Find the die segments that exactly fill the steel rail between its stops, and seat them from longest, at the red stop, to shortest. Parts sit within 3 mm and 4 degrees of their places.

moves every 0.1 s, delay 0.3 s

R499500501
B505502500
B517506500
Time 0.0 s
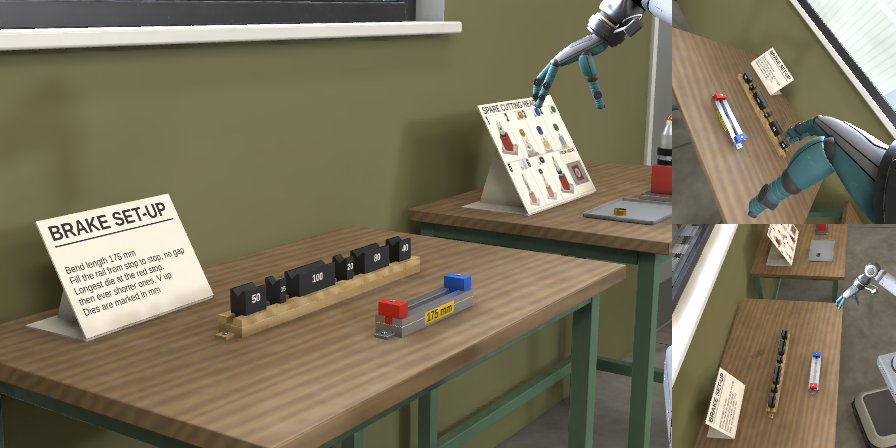C511 R597535684500600500404500527080t513490603i518589604m503590605e651522616

B532510501
R495501500 B543514501
B547516501
B544515501
B534511500
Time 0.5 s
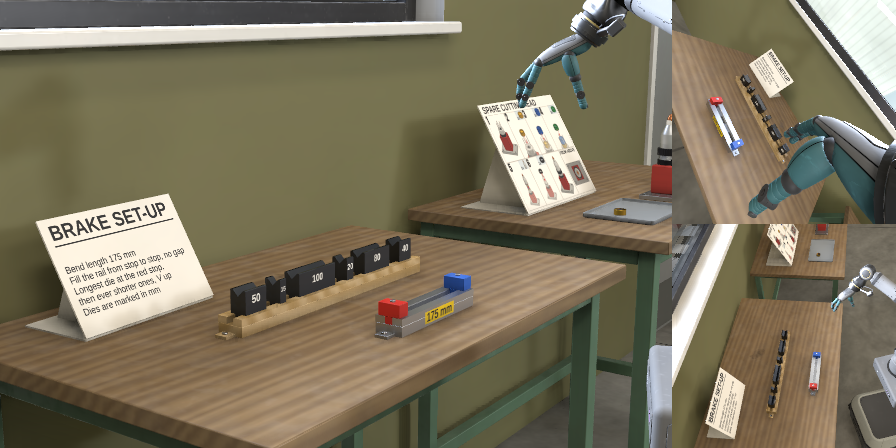C511 R581535684500600500404500527080t513490603i518589604m503590605e638522615

B519506500
hold
hold
hold
hold
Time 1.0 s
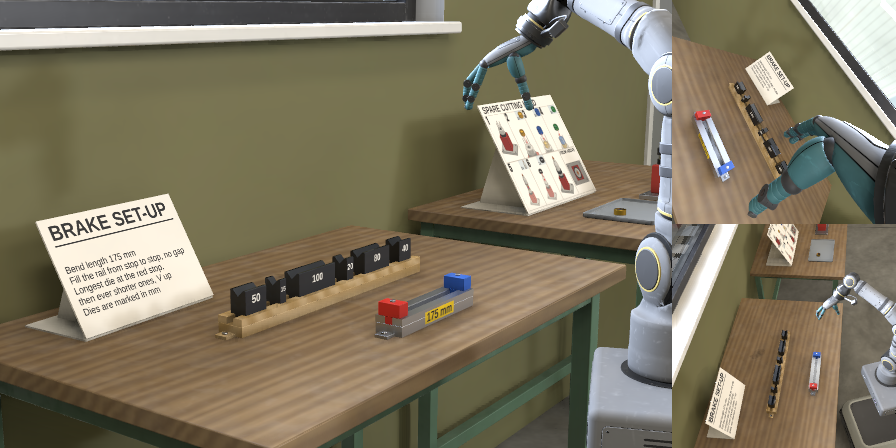C511 R568535683500600500404500527080t513490603i518589604m503590605e623522614

hold
hold
R490505501500501500500t500503501i500497501m500497500
R480511501500503500500t500509501i500491501m500491500
R465519500500504500500t500512501i500489501m500488500
R454526500500506500500t500512500i500488500m500488500
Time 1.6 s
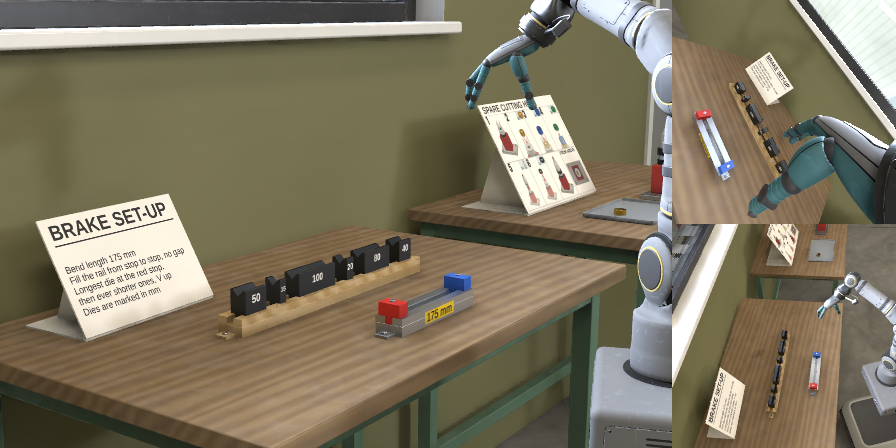C511 R568535683500600500404500527080t513490603i518589604m503590605e623522614

R446530500500507500500t500511500i500490500m500488500
R442532501500507500500i500494500m500492500
R441533501500507500500t500509500i500495500m500496500
R440533500500508501500t500502500i500499500m500498500
R440533500501508501500t500501500
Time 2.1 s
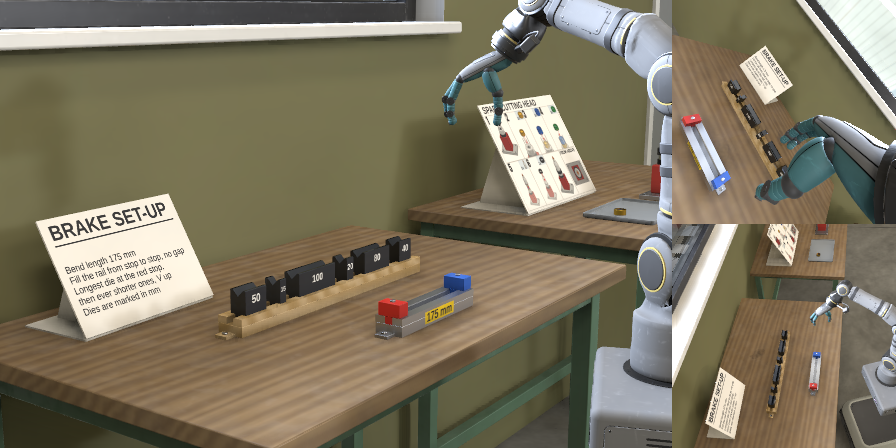C511 R553543683500600500406501534055t513505605i518573606m503573605e620522618

R440533500501508501500t501511498i500492499m500494499
R440533500501508501500t500501500i500498500m500498500
R440533500501507501500t500506500i500496500m500497500
R440533500501507501500t499496500i500501500m500500501
R440533500500507501500t500497500
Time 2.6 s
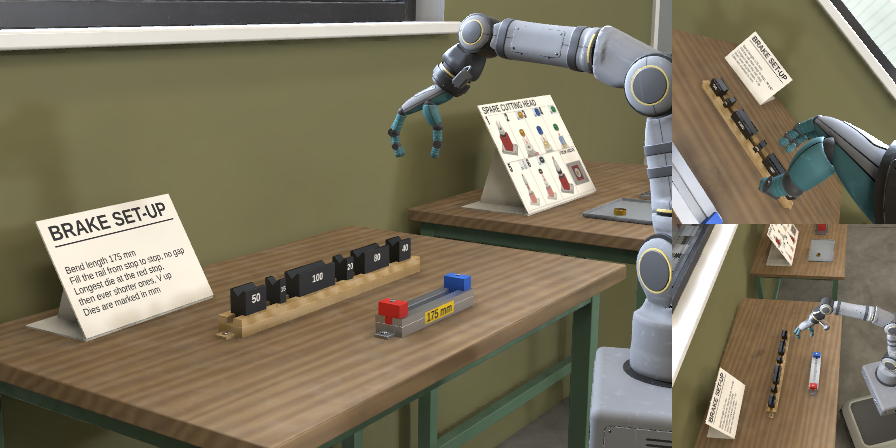C511 R529557683501600500410501544041t513514604i518567605m503568605e613524628

R440534500500508501500i500501500
R441535500500508501500
R445540501501508500500
R451546501501507500500
R464554501
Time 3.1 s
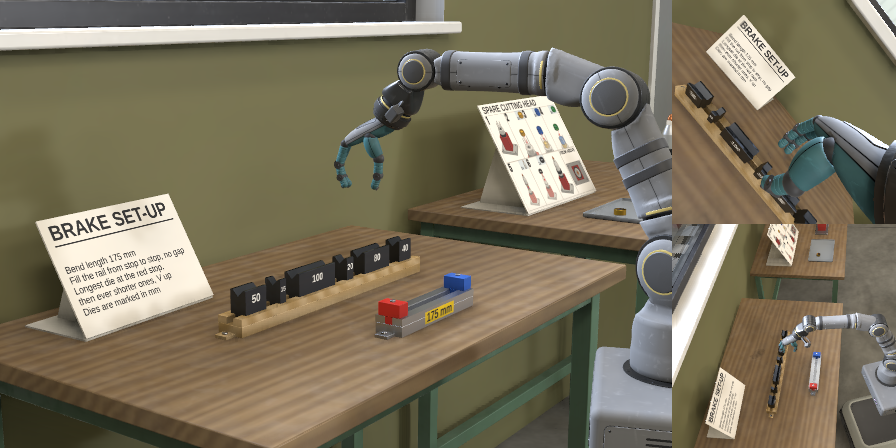C511 R505570684500600499415501553043t513511604i518567605m503567606e596532638

R476559501501503501500
R488553500
R495542500
R499526500
hold
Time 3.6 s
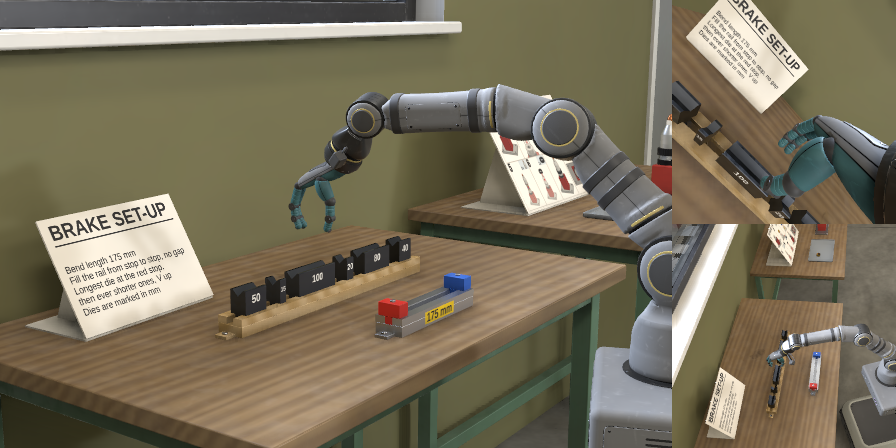C511 R489590684501600500419501559044t513511604i518568605m503567606e584542641

R500505500
hold
hold
hold
R501509502
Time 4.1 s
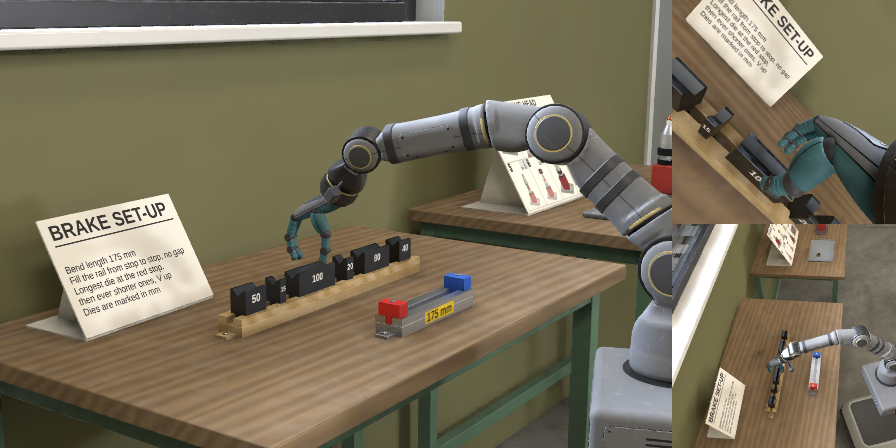C511 R488599684500600500419500559044t513511604i518568605m503567606e583543641

R501518503500501499500t500503500i500497500m500496499
R501526504t500505500i500495500m500494499
R501527502t500505500i500495500
R501520501t500505500i500495500m500495500
Rt500504500i500495500m500496500
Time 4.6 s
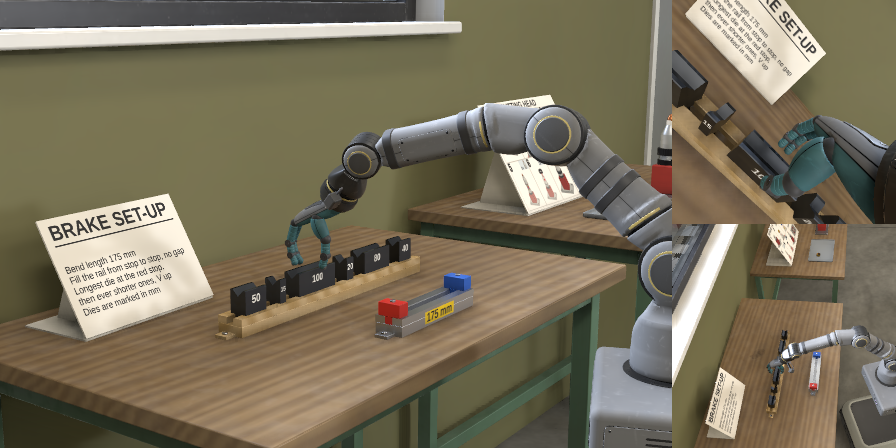C511 R488604684500600500420500560039t513513604i518566605m503565605e582544642

Rt500504500i500495500m500496500
Rt500504500i500495500m500500501
Ri500497500m500499500
Rt501514497i500491498m500495499
Rt502523493i499485495m500491497
R500498500t502525491i499483494m500490496
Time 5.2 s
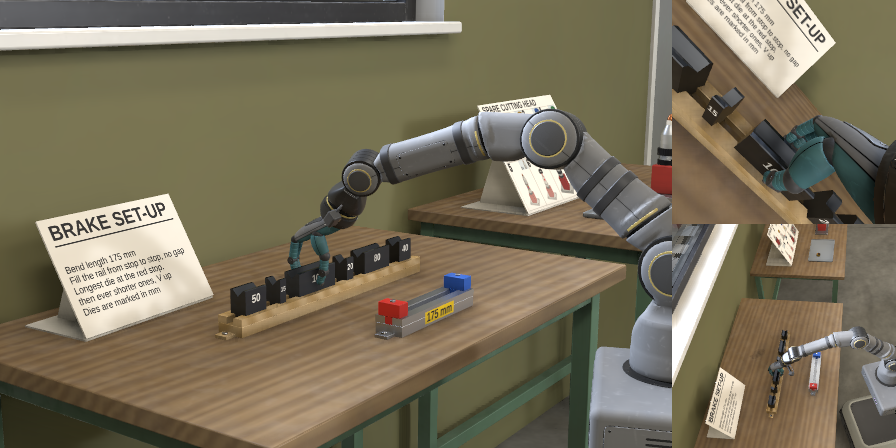C511 R489609685501600500420500560027t513519604i518559606m503560605e582545642

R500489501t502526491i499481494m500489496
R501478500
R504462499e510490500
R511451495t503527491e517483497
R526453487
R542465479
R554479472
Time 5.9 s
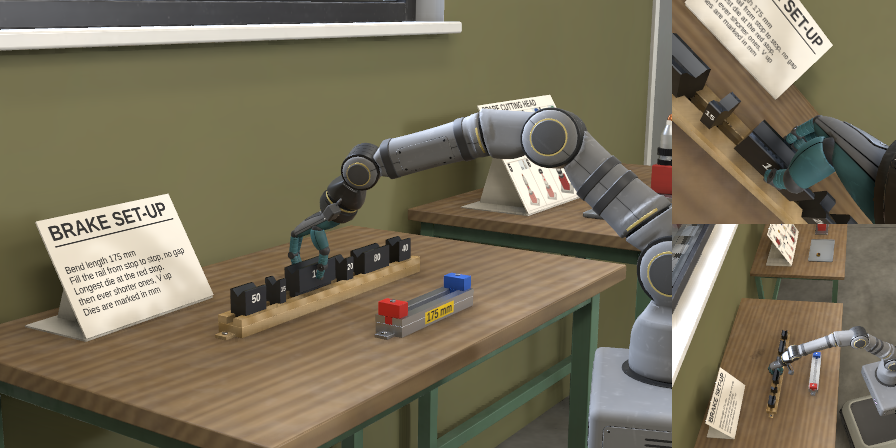C511 R489603684501600500420501560026t513519604i517558605m503558605e584542642

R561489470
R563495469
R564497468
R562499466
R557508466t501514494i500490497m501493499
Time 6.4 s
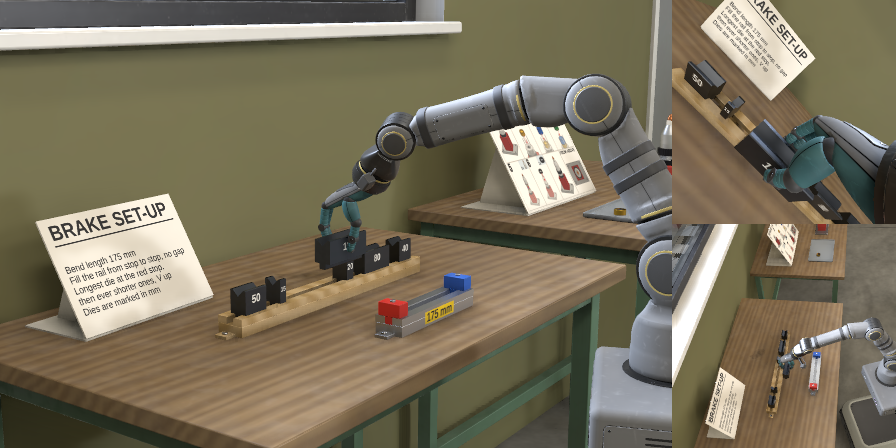C511 R509592674500600501420499560026t514519605i517558605m503558605e603527631

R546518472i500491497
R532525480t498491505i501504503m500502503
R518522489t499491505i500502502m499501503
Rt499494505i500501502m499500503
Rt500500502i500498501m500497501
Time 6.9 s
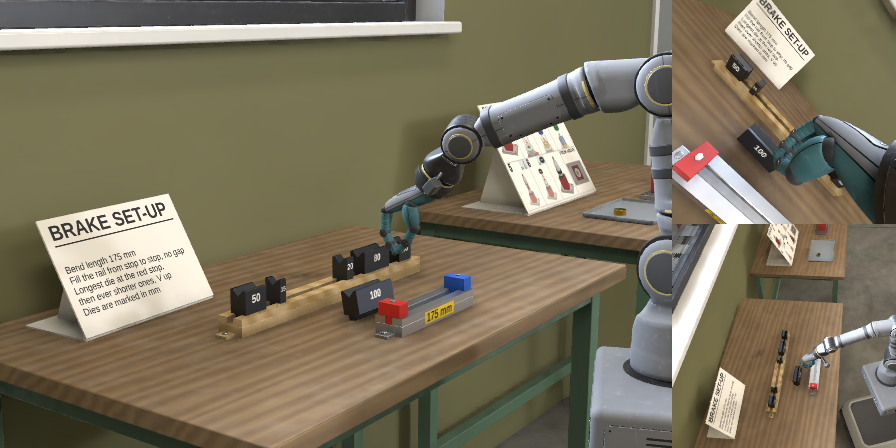C511 R529594662500600501420499560000t514539599i517545603m504546602e619522616

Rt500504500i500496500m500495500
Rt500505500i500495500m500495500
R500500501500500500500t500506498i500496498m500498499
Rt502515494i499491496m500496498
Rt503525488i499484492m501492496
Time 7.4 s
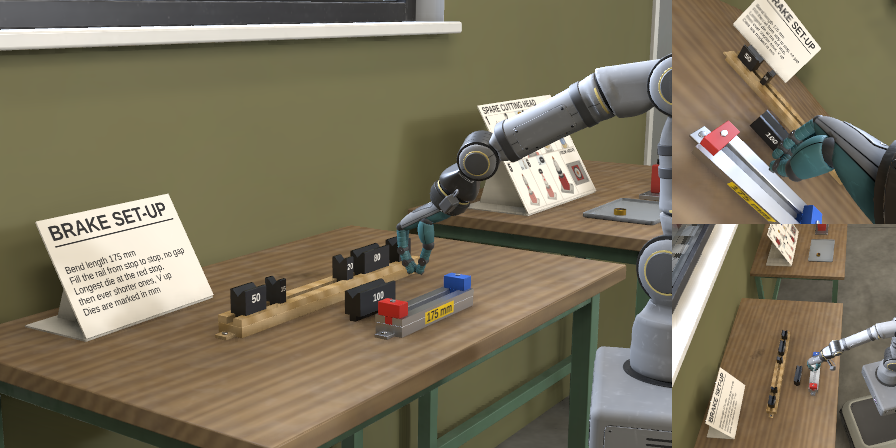C511 R532598660501600500420500560000t513534604i518545605m503545605e620522615

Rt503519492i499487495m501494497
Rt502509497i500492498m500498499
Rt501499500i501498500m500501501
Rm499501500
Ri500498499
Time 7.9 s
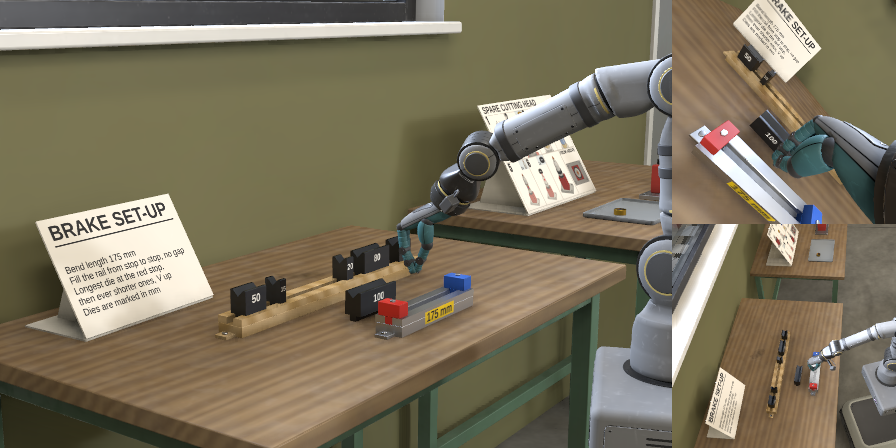C511 R532598660500600500420500560000t512540603i517544605m504542604e620522615

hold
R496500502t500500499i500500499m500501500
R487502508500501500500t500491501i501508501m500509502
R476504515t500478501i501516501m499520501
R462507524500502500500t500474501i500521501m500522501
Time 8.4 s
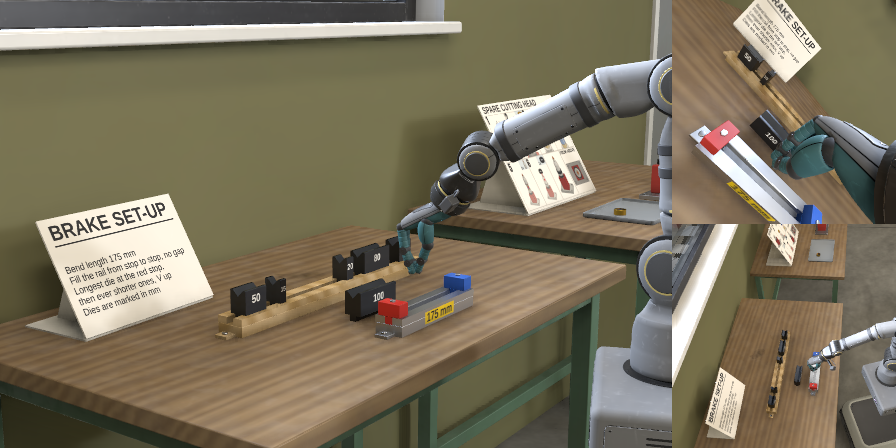C511 R532598660500600501420500560000t512537603i518544605m503543604e620522616

R456510528500502500500i499517500
R460511526i499512499m501510499
R470510520
R482506512t501499500
R491503506
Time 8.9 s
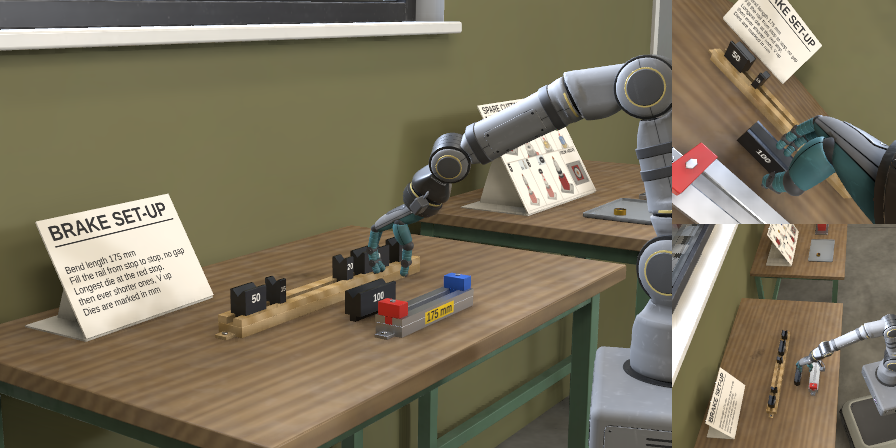C511 R517602669501600500421501562044t512511604i518567606m503567605e608525627

hold
hold
hold
R500506501
R500512501
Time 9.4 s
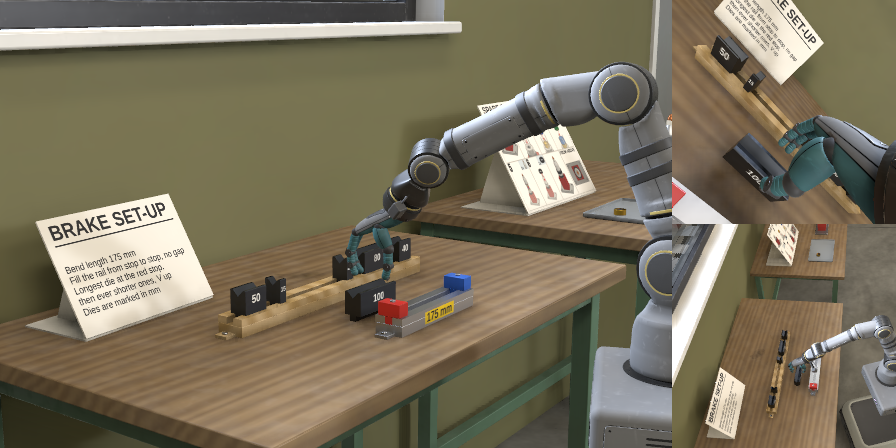C511 R514603672501600500421500562046t513510604i518569606m503569605e604527630

R500519501
R500522501
R500522500
R500519500
R500513500
hold
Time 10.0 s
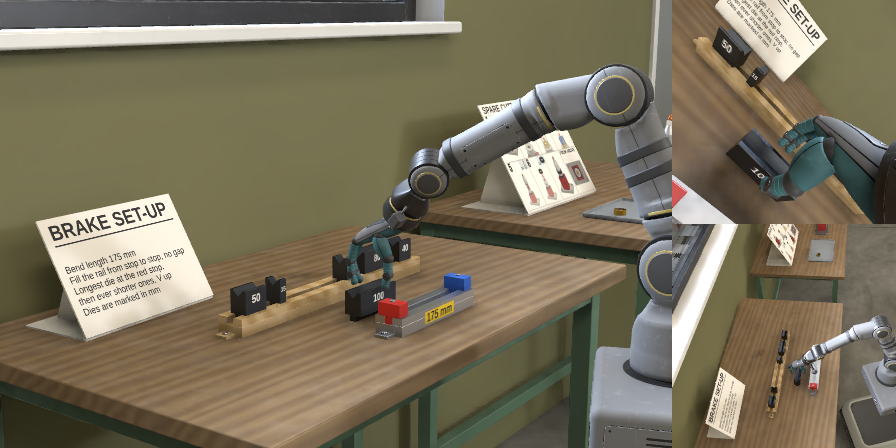C511 R514609672501600500421500562046t513510604i518569606m503569605e601528631

hold
Rt500503500i500497500m500498500
Rt500506500i500495500m500495500
hold
Rt500505500i500495500m500495500
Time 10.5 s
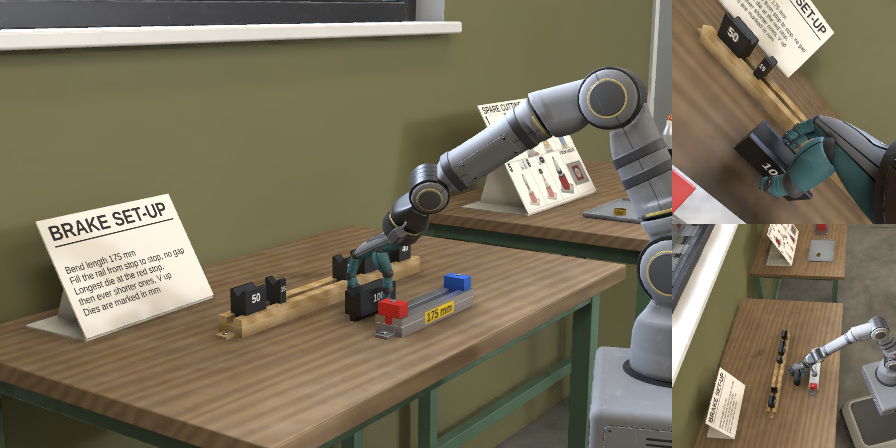C511 R514613672501600500421500562045t513511604i518569606m503568605e600528632

Rt500504500i500494500m500496500
Rt500504500m500496500
Rt500504500i500494500m500496500
Rt500504500i500499500m500496500
Rt500501500i500498500m500501500
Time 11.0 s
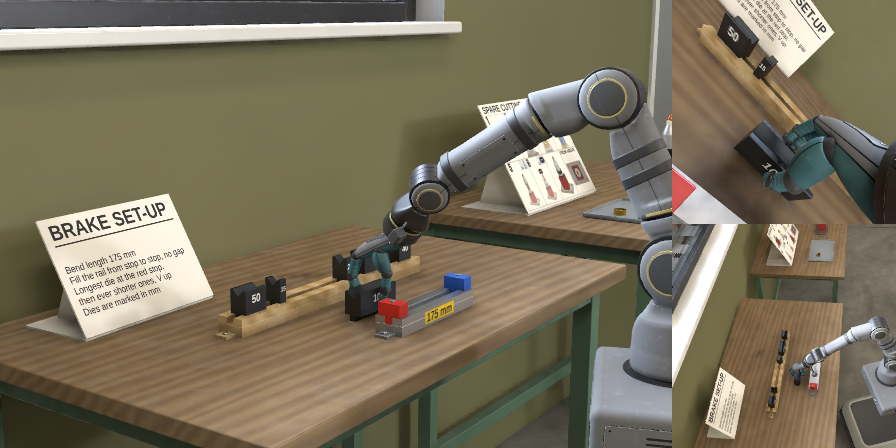C511 R514613672501600500421500562032t513517605i518561606m503562605e600528632

R500500501499500500500t501511498i499492498m500498499
Rt502521494i499485496m500494498
Rt503528490i499480494m500490497
R500498501i499481494
R500490501t502528489i499480493m500490497
R501481502
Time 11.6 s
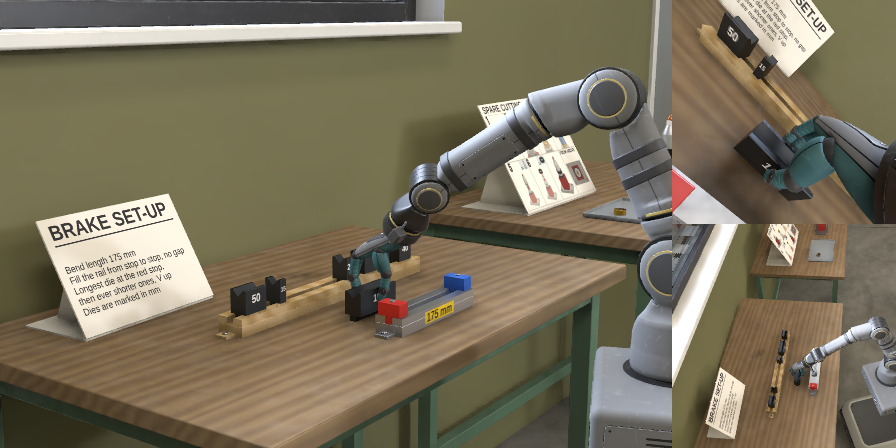C511 R514613672501600500421501562026t513520604i518558605m503559605e600528632

R502470502t502528490
R504463501
R510462496
R519468489
R528478481500499500500
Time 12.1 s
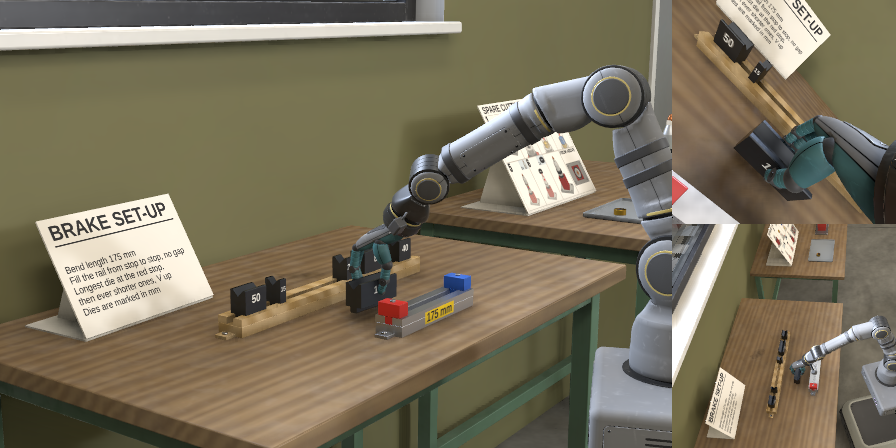C511 R515607672501600500421501562026t513520604i518558605m503559605e603527631

R534487476
R536494474500498500500
R535499475
R527505481
R517510488
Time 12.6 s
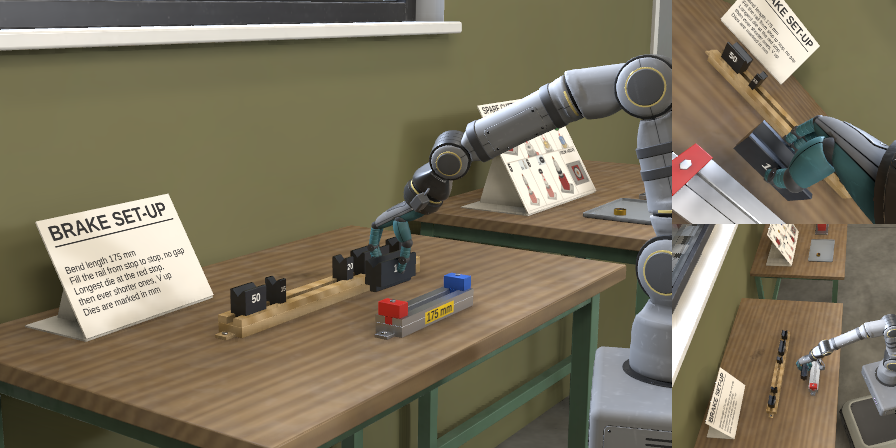C511 R526599664500600500420500561026t513520605i518558605m503559605e614523621

R508509495
R503505498
R501501500500500500500
hold
hold
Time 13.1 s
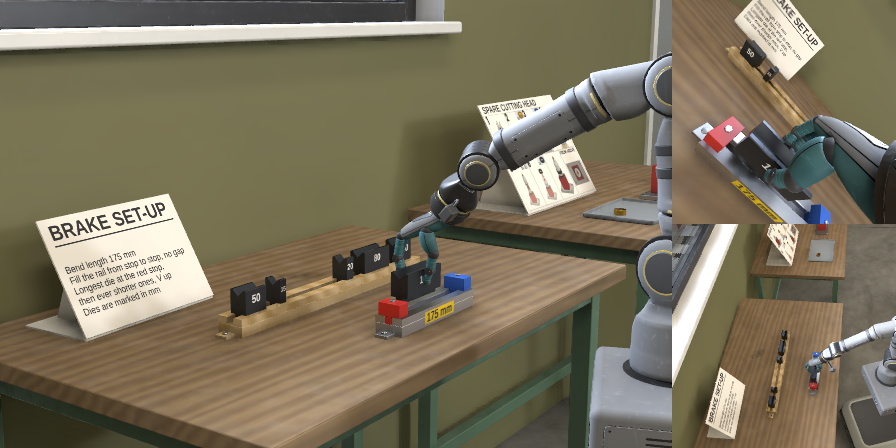C511 R532603660500600500420500560026t513520605i518558605m503559605e619522616

R500497500
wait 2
R500499499
R499501498501499500500
R499504497
R498505498
R498505497
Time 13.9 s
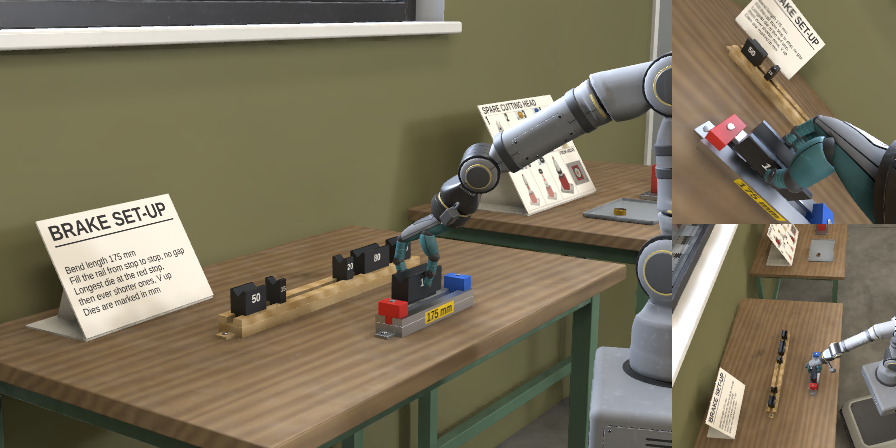C511 R532603660500600500420500560026t513520605i518558605m503559605e619522616

R497504497
R497502496
R497501496
R498500498
R499500499
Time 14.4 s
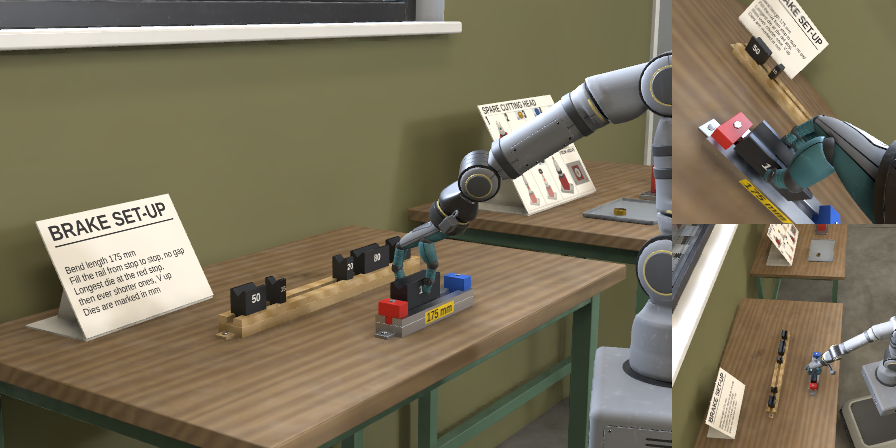C511 R531606658500600501420500559026t513520605i518558605m503559605e617522618

hold
hold
hold
R500500500t501522494i500485496m501493498
Rt500508498i500495499m500498499
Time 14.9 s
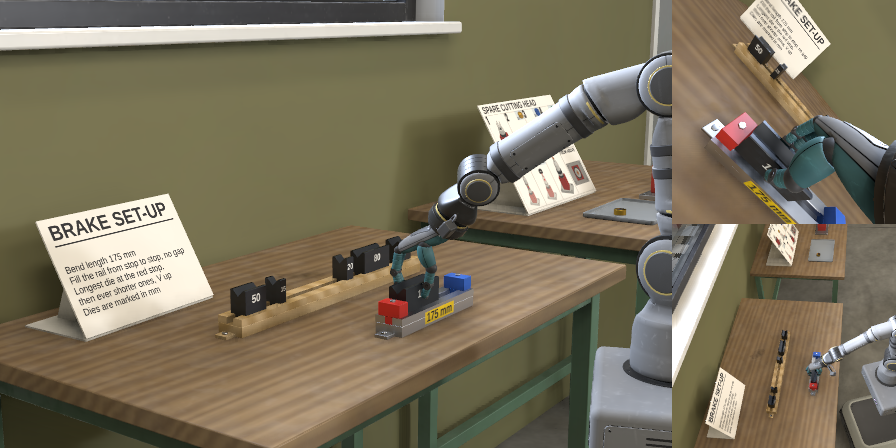C511 R531607658500600501420500559026t512520605i518558605m503559605e617522618

R500499500t500499500i500501500m500501500
R500496500t500499500i500501500
R500486500t500499500i500502500m500502500
R500475503t500498500i500502500m500502500
R500464514t500494500i500505500m500506500
R499459528t501491499i500507500m500508500
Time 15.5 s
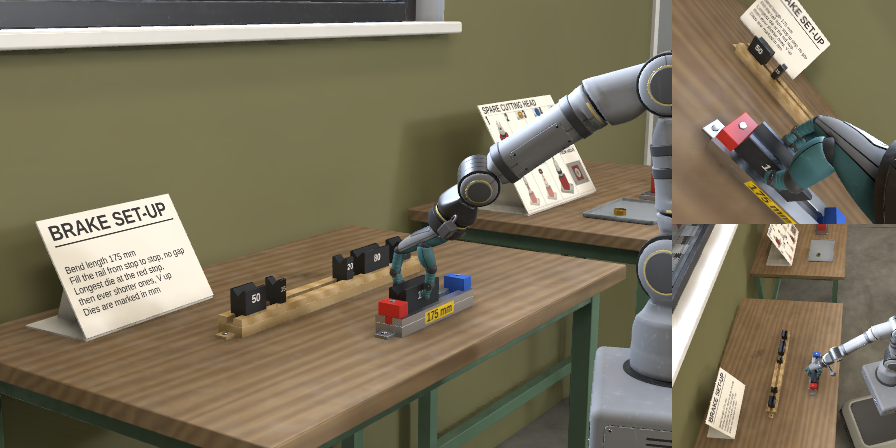C511 R531607658500600501420499559030t512517605i518560606m503560605e617522618

R498469546t501493500m501505500
R497482560t501497500
R497493570t500501500
R497498574
R498499576
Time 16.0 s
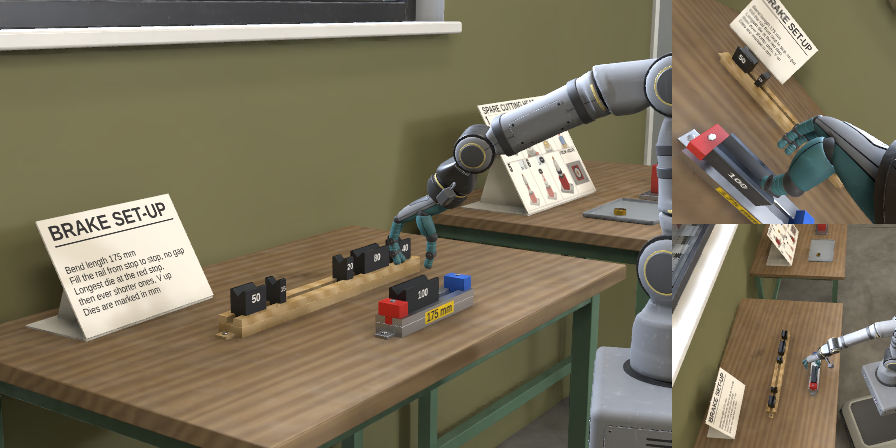C511 R531594667500600501420500559045t513509604i518567606m503568605e617522619

R498500576
R498500576
R498500575e482523549
R498500575
R498500575
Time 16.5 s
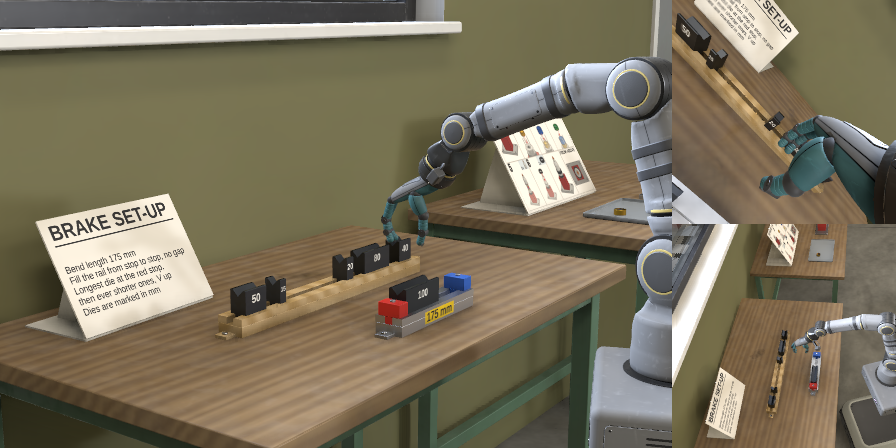C511 R530593697501600500419500559044t513511604i518568606m504568605e608527635

R497501574
R497504570
R498512553
R499519534
R500517517
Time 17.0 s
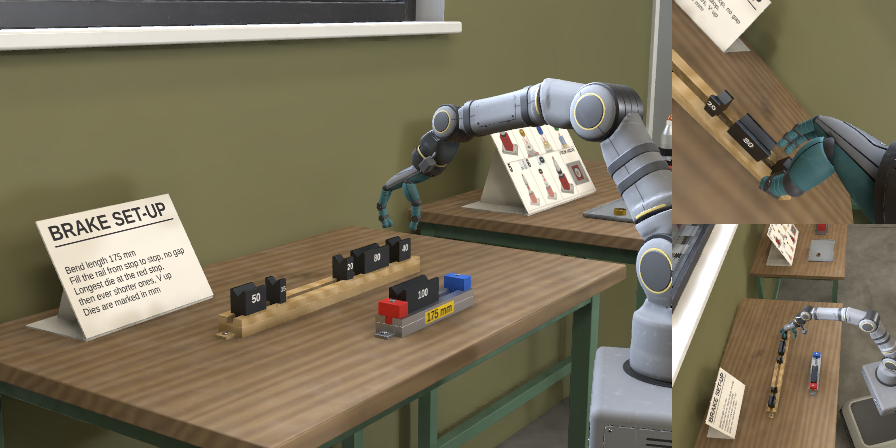C511 R529593730501600500419500559044t513511604i518568606m504568605e600541656

hold
R499504503
hold
hold
hold
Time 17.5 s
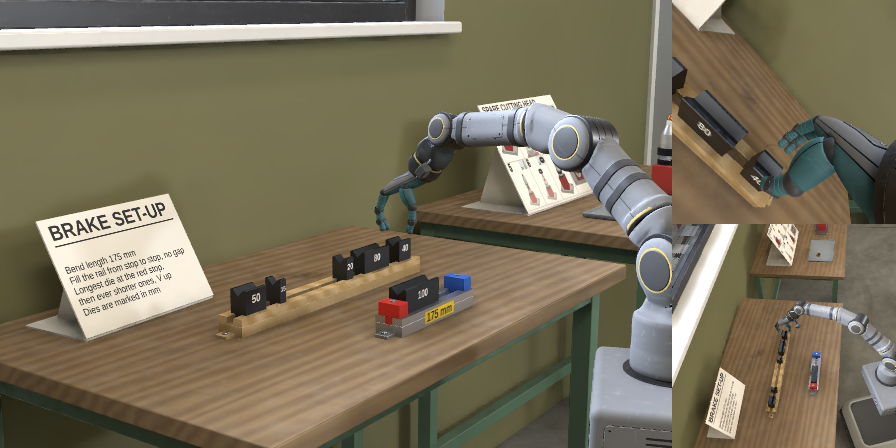C511 R529598739500600500420500559044t513511604i518568606m504568605e598549662

hold
R500509499
R501518499499501500500t500503500i500497500m500497500
R501524499t500505500i500495500m500495500
R501524500t500505500i500495500m500495500
R500517500t500505500i500494500m500495500
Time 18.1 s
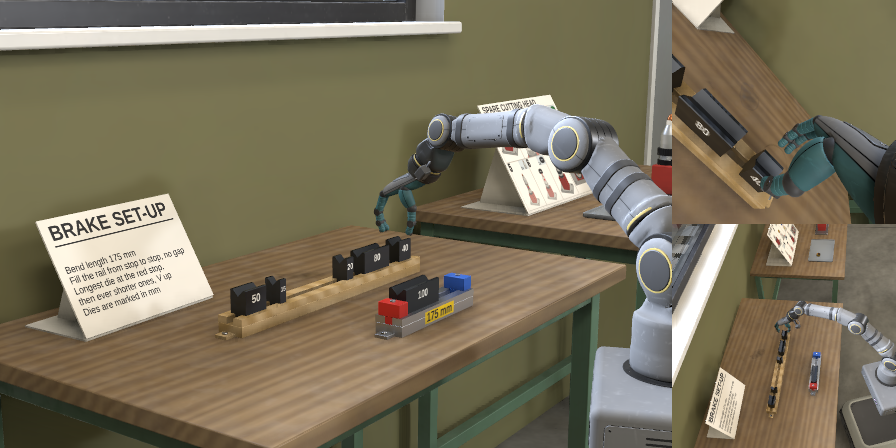C511 R529600739500600501420500559044t513511604i518568606m504568605e598550662

Rt500504500i500494500m500495500
R500503500t500504500i500493500m500495500
Rt500499500i500493500m500495500
Rt499500500i500497500m500499500
Rt500507499i500494498m500498499
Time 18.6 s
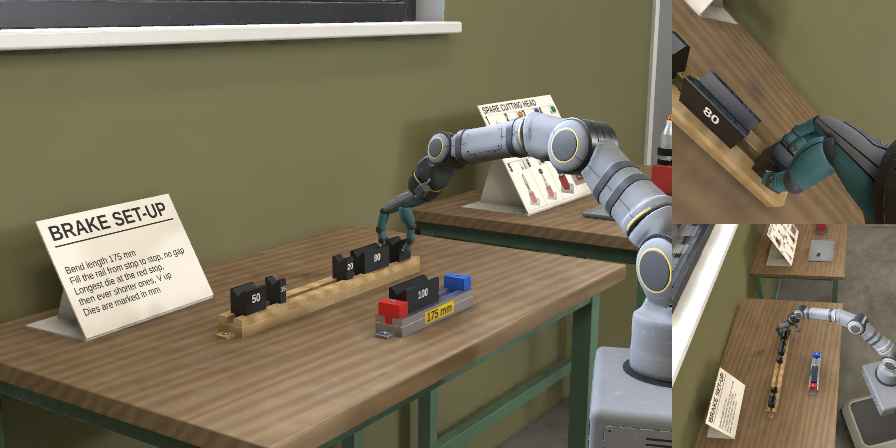C511 R529607739500600500420500560030t513517605i518559606m504560605e598550663

Rt501516497i499490497m500497499
R501498500t502521495i499487496m500494498
R500490500t502519495
R500479499t502520495i500485496m500493498
R500464495
R501455488
R502459472
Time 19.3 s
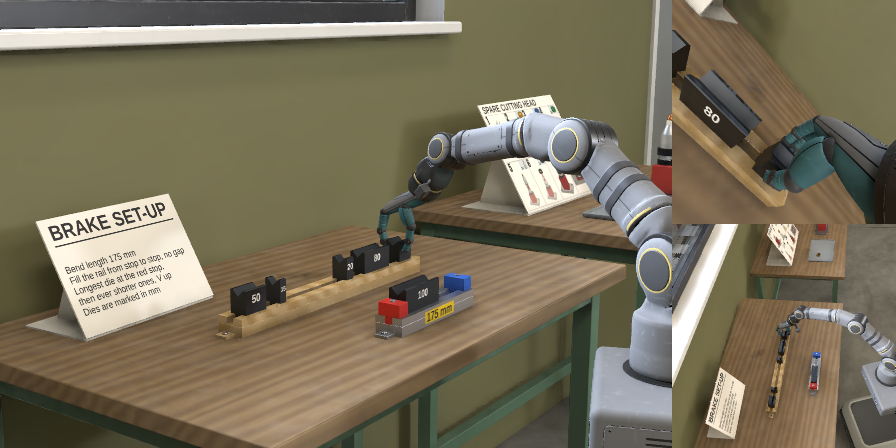C511 R529607739500600500420501560027t513519604i517558606m504558605e598550663

R503469456
R504482442
R504490435
R505496432
R505498431
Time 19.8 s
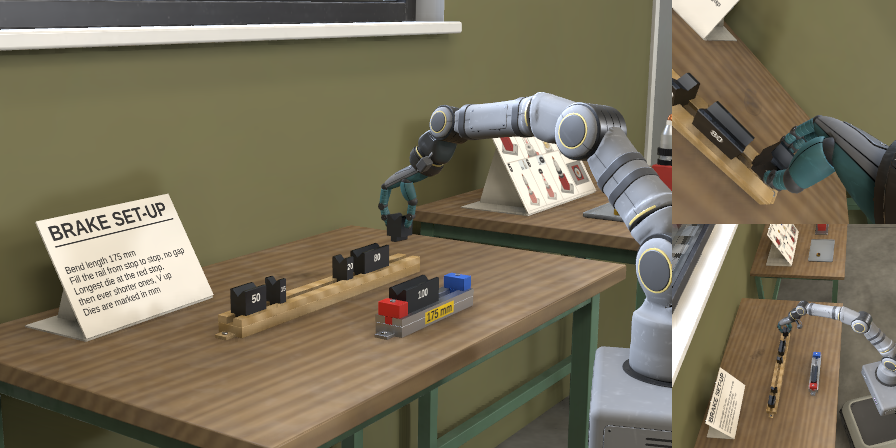C511 R529593730500600500420500560027t513518605i519557606m504558605e602538653

R505499431
R505498432
R507498432
R510499434
R520500440
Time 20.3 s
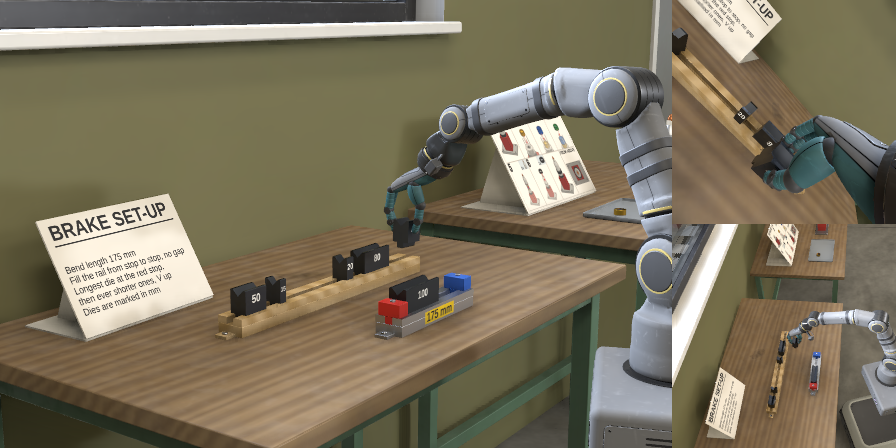C511 R531591702500600500420500560027t513518605i519557606m504558605e609526634

R529503449
R530513464
R523523477
R513528489
R506527496
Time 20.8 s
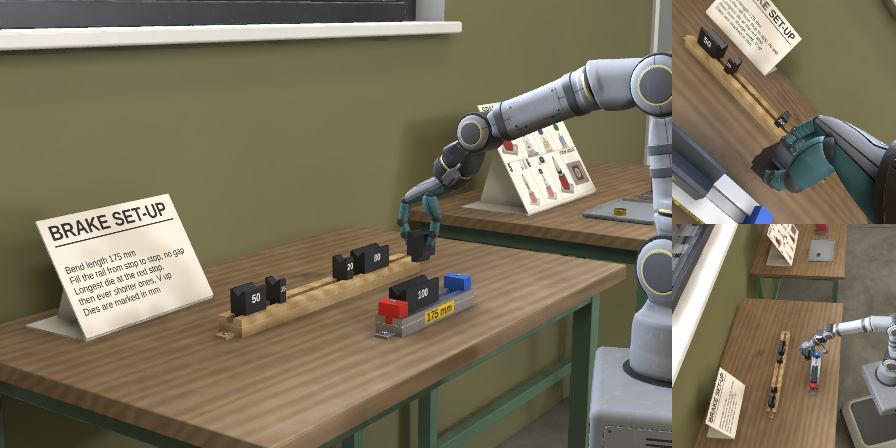C511 R538592678500600501420499560027t513518605i519557606m504558605e620522617

R502519499
R500511500
hold
hold
hold
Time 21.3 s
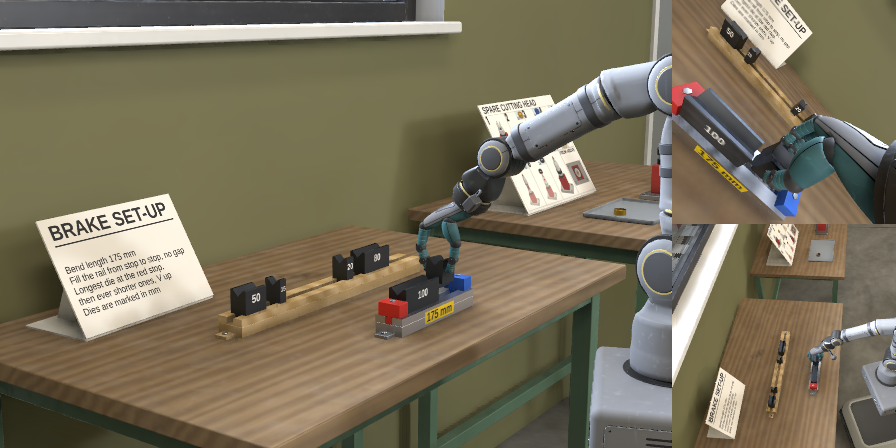C511 R542602673500600500420500560027t513518605i519557606m504558605e621522616

hold
R500498500502501499500
R499498499503501498500t503520495
R498497499505502497500
R498497499505502497500
hold
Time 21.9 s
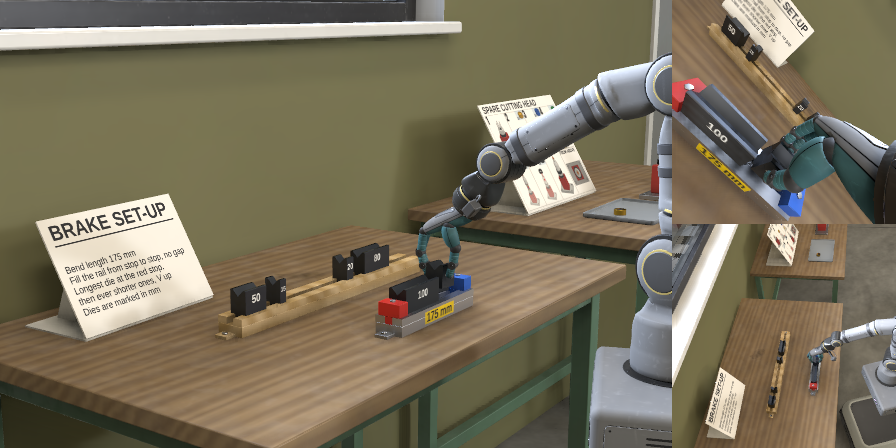C511 R542603673501600501420500560027t513518605i519557606m504558605e621522616

hold
hold
hold
hold
R499502499500499499500
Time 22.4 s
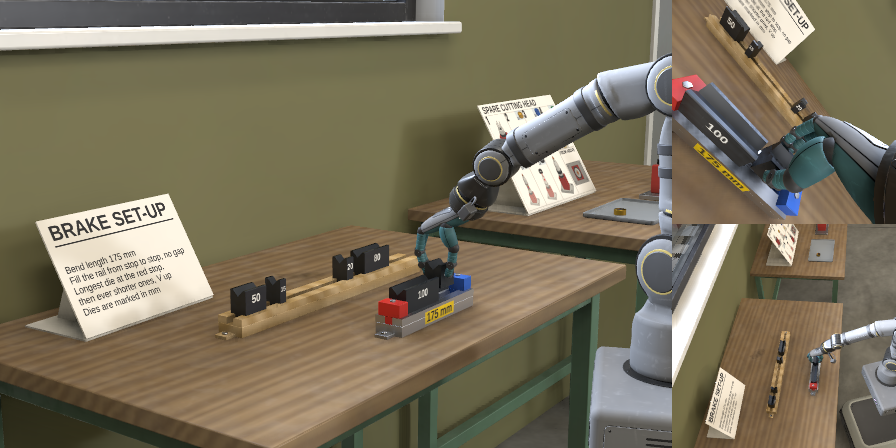C511 R542602673504600506421499562027t514518605i519557606m504558605e620522616

R498505499500498498500
R498508498
R498508498
R498508498
R498506498
R498504498
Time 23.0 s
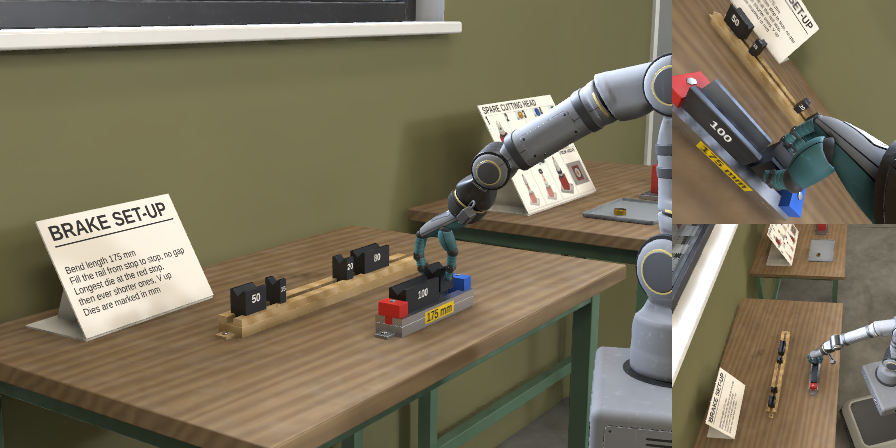C511 R541605672505600506420501561027t514518605i519557606m504558605e619522617

R498502497
R498501498
R499501499
R499501499
hold
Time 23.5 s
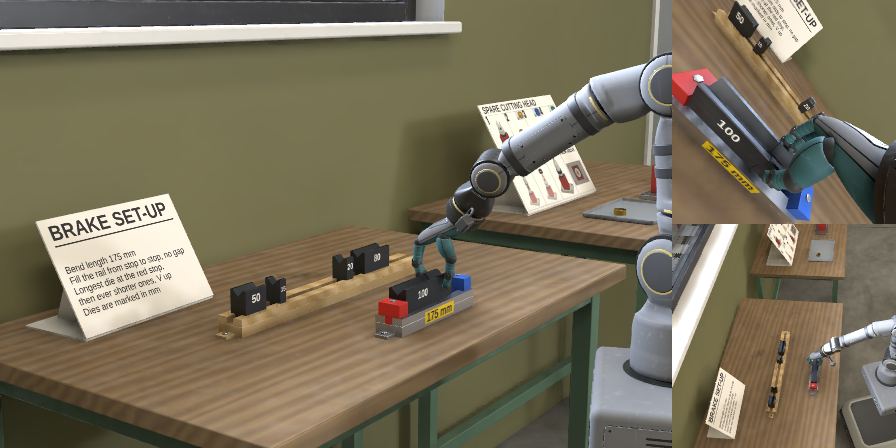C511 R541607671505600506420501560027t513518605i519557606m504558605e619522618

hold
hold
R500500500t502516496i498489497m500495498
Rt501505499i499496499m500498499
R500499501t500499500i500501500m500501500
R500498501t500499500i501501500m500501500
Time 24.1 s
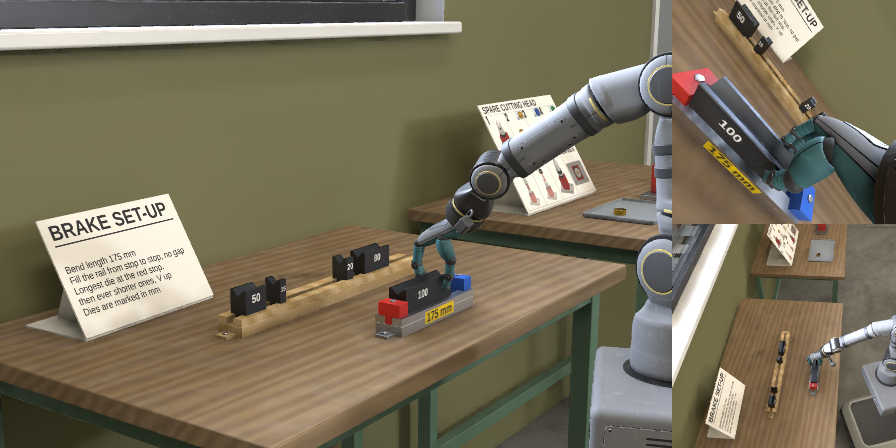C511 R541607671505600506420501561027t513518605i518557606m503558605e618522618

R500492500t500498500i501502500m500502500
R500484500t500498500i501502500m500503500
R500474500t500495500i500507500m500506500
R499467500t500494500i500509500m500508500
R499469500t500496500m500506500
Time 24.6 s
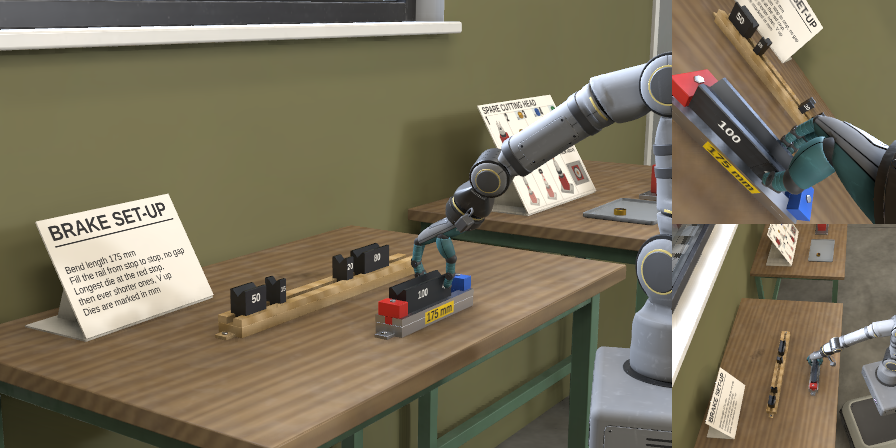C511 R541605671505600506420501561032t513515605i519560606m503560605e619522617

R499474500i499503499
R500484501
R500491501t500501500
R500496501
hold
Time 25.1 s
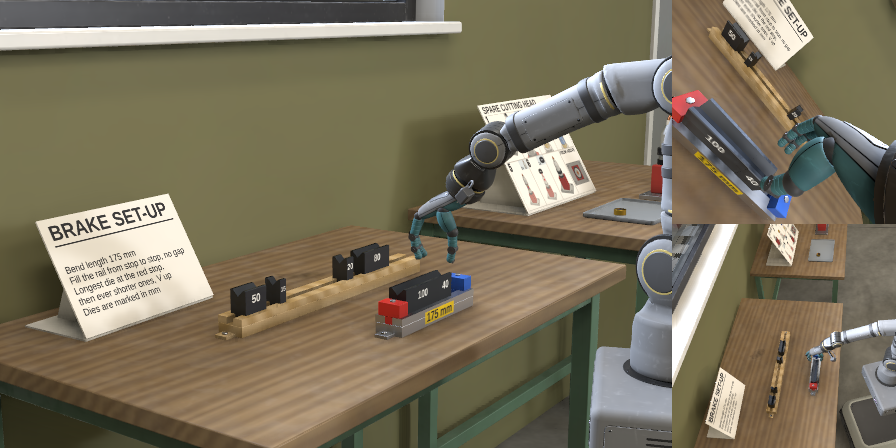C511 R541594671505600506420501560044t512510605i518567605m503568605e622522614

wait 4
Rt500499500i500501501m500499500
Rt500495500i499507501m500491496
Rt500487501i497514501m501478484
Rt500481499i496517499m501472468
Rt500483498i496515497m501479464
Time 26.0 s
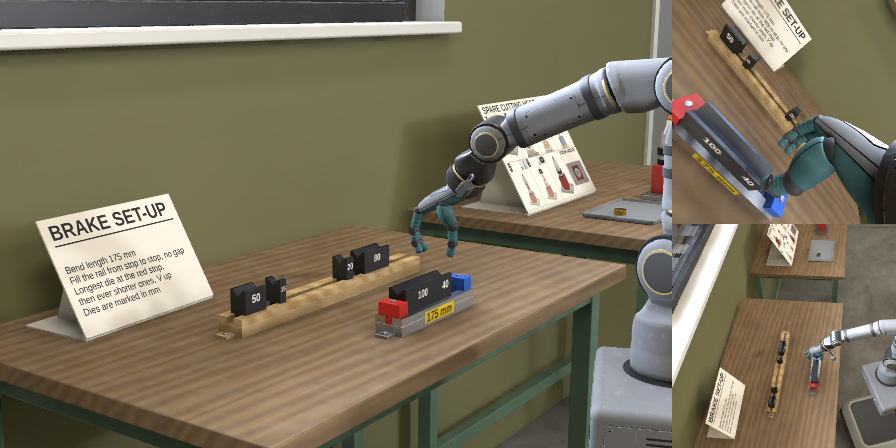C511 R541593671505600506420501560044t512510605i518569606m503566605e622522613

Rm501489473
Rm501497487
Rm501499495
hold
hold
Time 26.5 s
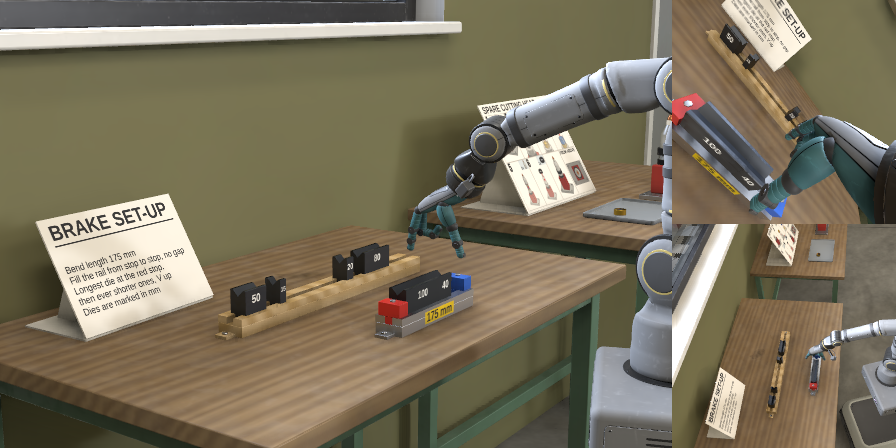C511 R541593671505600506420501561059t512490604i513588604m505537565e622522613

R492500507t500508501i499489502m500500499
R482500515t501511501i500484502
R469500526499500501500t500513501i500483502
R460500534498500501500t500512500i500488500
R453501540498500502500t500511500i500496500
R450501543498500502500t500505500i500496500
